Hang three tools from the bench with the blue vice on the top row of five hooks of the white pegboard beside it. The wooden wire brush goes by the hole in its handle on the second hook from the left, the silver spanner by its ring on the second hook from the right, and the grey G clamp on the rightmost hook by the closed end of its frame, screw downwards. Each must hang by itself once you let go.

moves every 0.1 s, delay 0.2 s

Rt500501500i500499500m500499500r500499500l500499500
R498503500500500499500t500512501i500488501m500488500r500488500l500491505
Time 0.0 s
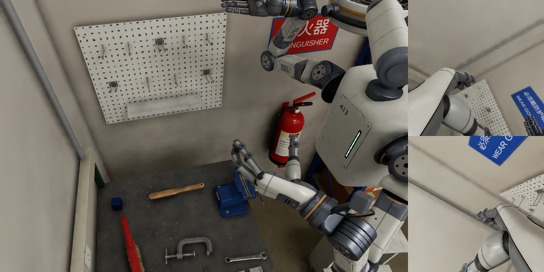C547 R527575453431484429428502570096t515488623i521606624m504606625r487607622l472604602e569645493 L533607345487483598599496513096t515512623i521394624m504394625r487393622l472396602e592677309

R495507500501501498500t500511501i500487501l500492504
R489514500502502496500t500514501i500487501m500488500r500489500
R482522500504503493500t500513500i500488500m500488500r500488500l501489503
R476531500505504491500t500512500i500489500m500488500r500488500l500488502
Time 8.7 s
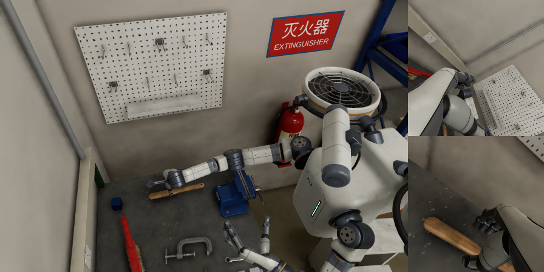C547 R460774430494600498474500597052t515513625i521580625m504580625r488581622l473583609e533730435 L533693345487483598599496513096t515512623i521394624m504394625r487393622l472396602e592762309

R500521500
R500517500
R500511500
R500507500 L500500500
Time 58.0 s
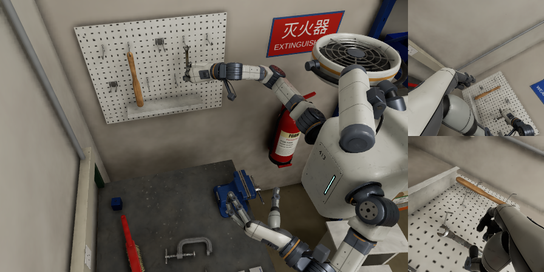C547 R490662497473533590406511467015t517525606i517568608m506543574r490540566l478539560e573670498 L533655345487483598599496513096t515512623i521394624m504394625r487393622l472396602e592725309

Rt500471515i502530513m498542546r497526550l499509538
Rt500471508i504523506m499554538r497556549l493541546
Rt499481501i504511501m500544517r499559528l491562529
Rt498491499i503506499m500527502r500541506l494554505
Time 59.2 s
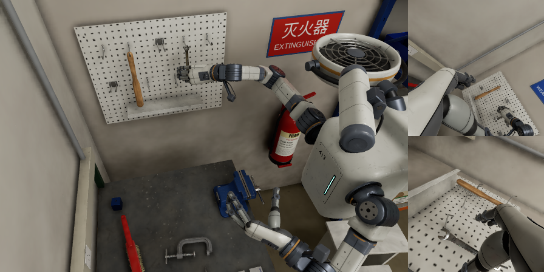C547 R490664495471534589407512465096t515490624i521601626m504605625r488605622l472604603e573670498 L533655345487483598599496513096t515512623i521394624m504394625r487393622l472396602e592725309

R488531467494492492500e489494494
R488533465493492492500e489493494
R488533463492491492500
R489534463493491491500
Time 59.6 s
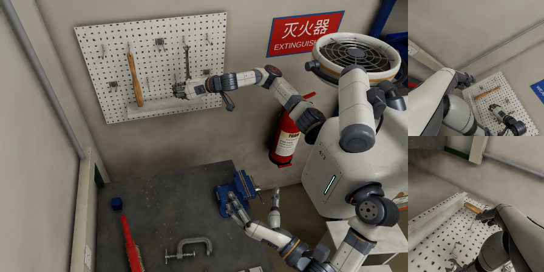C547 R484676482466544583413519455096t515490623i521603625m504605625r488605622l472604603e569668496 L533655345487483598599496513096t515512623i521394624m504394625r487393622l472396602e592725309

R490534462493491491500
R491533461492491491500
R493532461492490492500
R494532460492490491500
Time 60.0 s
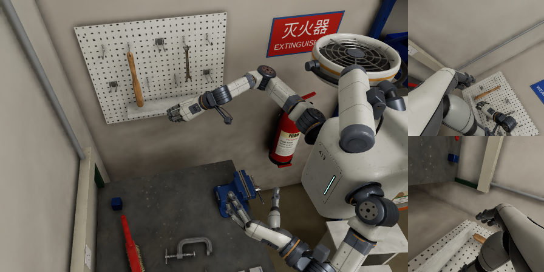C547 R479691465463557573423524441096t515489623i521603625m504605625r488605622l472604603e562666492 L533655345487483598599496513096t515512623i521394624m504394625r487393622l472396602e592725309

R494531460493490491500
R495531460492490491500
R497531459492490491500
R498529459492490491500
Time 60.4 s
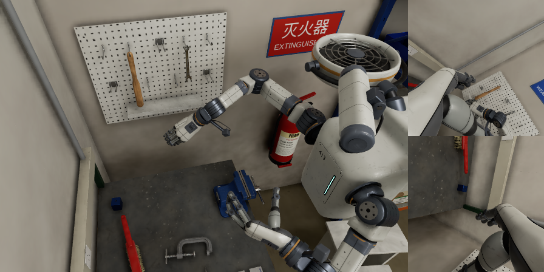C547 R476706447461570560436527428096t515489623i521603625m504605625r488605622l472604603e554667486 L533655345487483598599496513096t515512623i521394624m504394625r487393622l472396602e592725309

R499528458492490491500e482501481
R500528458492490491500
R501527458492490491500
R502527457491490490500
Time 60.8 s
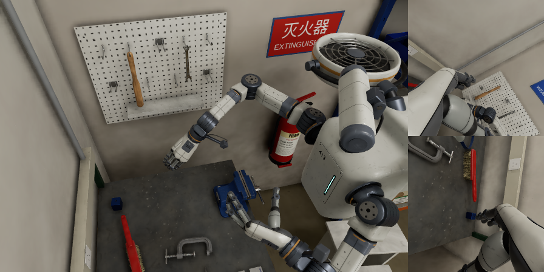C547 R476719428464581546451526416096t515489623i521603625m504605625r488605622l472604603e547668478 L533655345487483598599496513096t515512623i521394624m504394625r487393622l472396602e592725309

R503525457491489490500
R504524458491489490500
R505523458491489490500
R506523456491489490500
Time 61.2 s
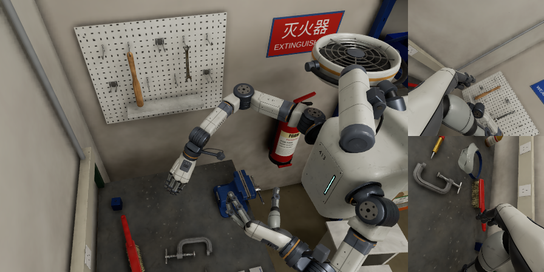C547 R477731408471591530469521407096t515489623i521603625m504605625r488605622l472604603e539673468 L533655345487483598599496513096t515512623i521394624m504394625r487393622l472396602e592725309

R506522456491489490500
R507520457491488489500
R508518459490488489500
R508516463491489490500e496516464
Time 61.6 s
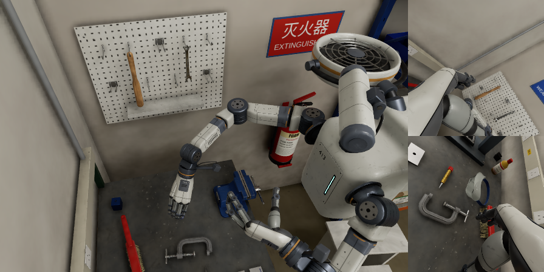C547 R480741388483598514488512401096t515489623i521603625m504605625r488605622l472604603e534681456 L533655345487483598599496513096t515512623i521394624m504394625r487393622l472396602e592725309

R507514467492490492500
R505510474494492494500
R504507483496495495500
R502503491498497497500
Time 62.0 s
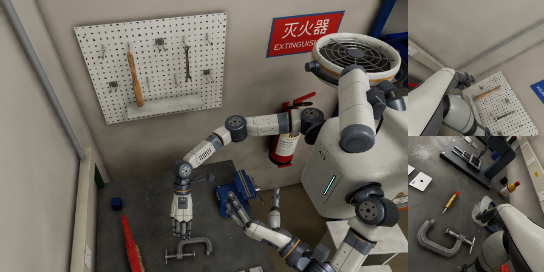C547 R484748372497600499505500400096t515489623i521603625m504605625r488605622l472604603e532689439 L533655345487483598599496513096t515512623i521394624m504394625r487393622l472396602e592725309

R501501497499499499500
hold
hold
hold
